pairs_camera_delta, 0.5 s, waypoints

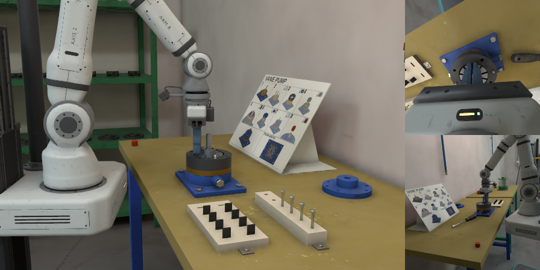R -15 38 1148, 0 98 20, 0 -20 98, 3. Base. Camera 368, 0 -98 -20

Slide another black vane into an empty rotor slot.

position x=+0 y=-3 z=-1 grip=+17 | base forward=+0 left=+0 turn_left=+0.0
